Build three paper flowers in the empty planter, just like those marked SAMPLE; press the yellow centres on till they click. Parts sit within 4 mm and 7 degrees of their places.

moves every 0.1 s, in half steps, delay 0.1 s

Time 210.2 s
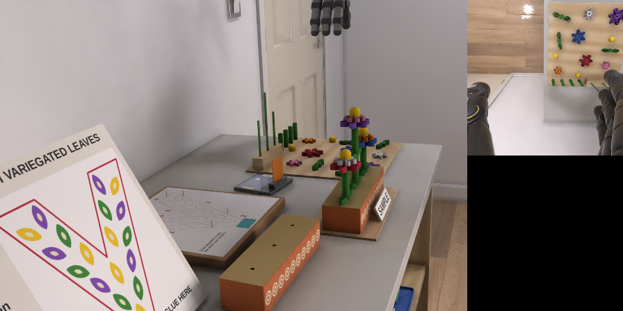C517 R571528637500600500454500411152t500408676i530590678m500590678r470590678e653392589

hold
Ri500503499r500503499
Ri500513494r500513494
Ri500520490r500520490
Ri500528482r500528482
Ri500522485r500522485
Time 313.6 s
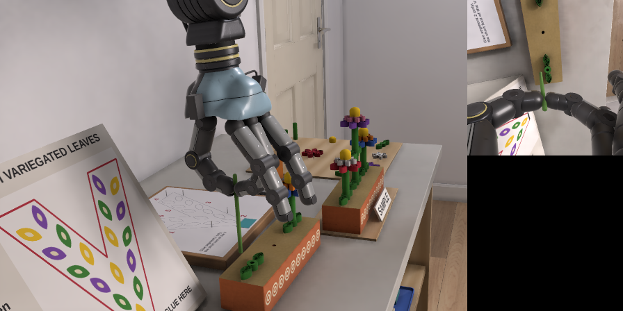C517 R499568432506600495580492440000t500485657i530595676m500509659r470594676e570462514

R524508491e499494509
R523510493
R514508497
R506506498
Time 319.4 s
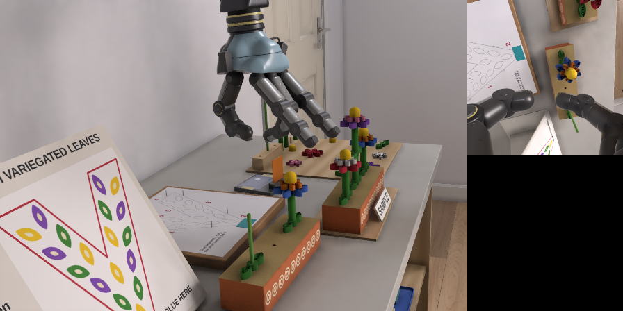C517 R509560480504600495574493433026t500474657i530625657m500524660r470625657e581434551

R515494616499504498500
R514496619499504498500
R515494616502506499500
R515494615502506499500
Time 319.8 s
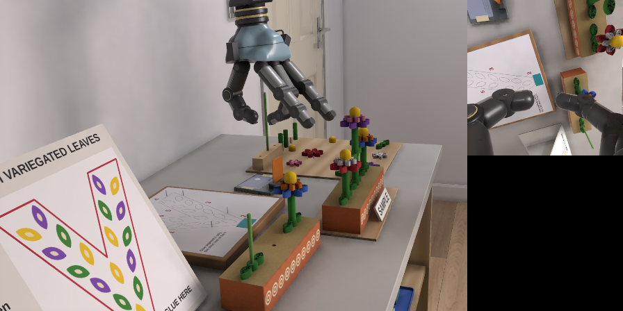C517 R512559504504600494572493431026t500474657i530625657m500524660r470625657e587428567

R515494616502506499500
R516494618
R515494616500504500500
R515494615502506499500
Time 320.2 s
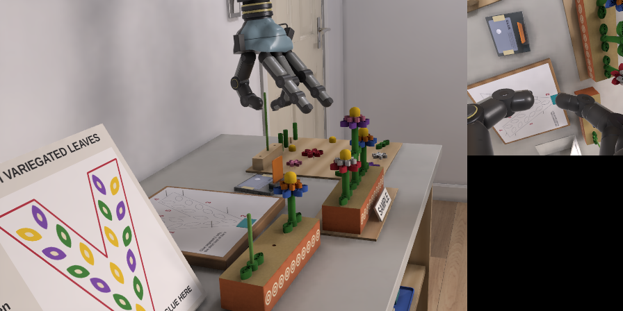C517 R516558528504600494569493428026t500474657i530625657m500524660r470625657e595423579

R515496616502506499500
R515494616502504499500
R515496616500504500500
R515494616500506500500
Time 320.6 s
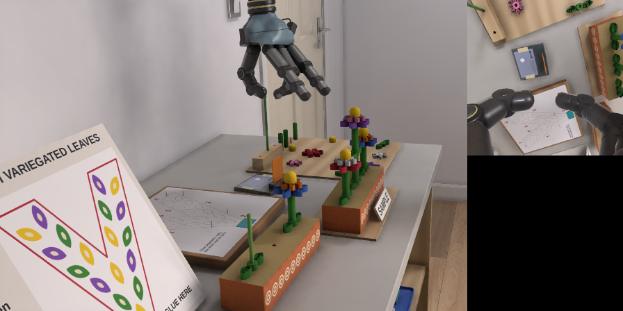C517 R519557552504600495567494426026t500474657i530625657m500524660r470625657e604421591

R515494615502506499500
R515494615502506499500
R513496615502506499500
R514498617500506500500
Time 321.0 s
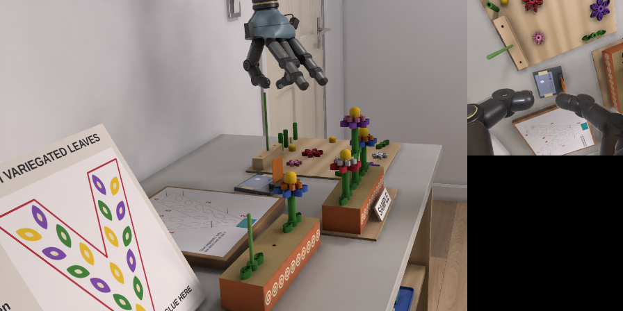C517 R522556576504600495564494423026t500474657i530625657m500524660r470625657e611420600

R515500616500504500500
R517512614502504499500
R515526610502504499500
R513550600500506500500
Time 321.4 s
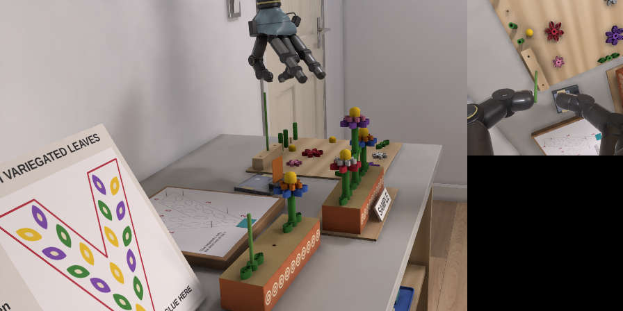C517 R525558599504600495561494421026t500474657i530625657m500524660r470625657e617422610

R513570587500506500500
R508590559502506499500
R502602533e469556531
R503602512503502501500
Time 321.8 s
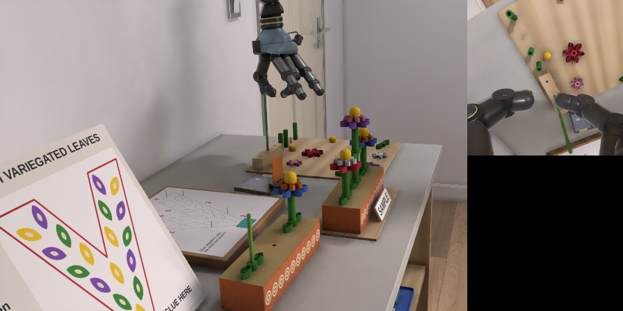C517 R527575612504600495558493419027t500474657i530625657m500524660r470625657e613433619

R502594506
R501574497
R500554496
R501528497
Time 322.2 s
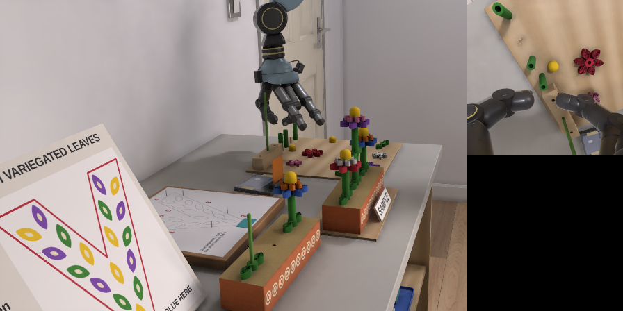C517 R527591613504600495558494419027t500474657i530625657m500524660r470625657e607441621

hold
R500500500
hold
R500502500t500502500m500498500
R500516500t500505500m500495500
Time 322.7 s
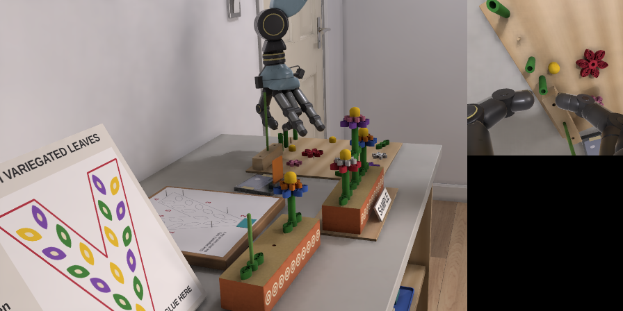C517 R527593613503600496558494419026t500474657i530625657m500523660r470625657e607442621

R500532500
R501536502m500495500
R500530500t500503500m500495500
Rt500503500m500495500
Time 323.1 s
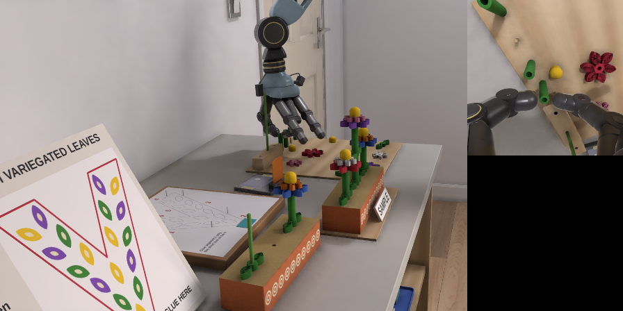C517 R527599613504600496558494419016t500478658i530625657m500518660r470625657e604446622

Rt500503500m500495500
R500500500t500504500m500495500
Rt500504500m500495500
Rt500500499m500499499
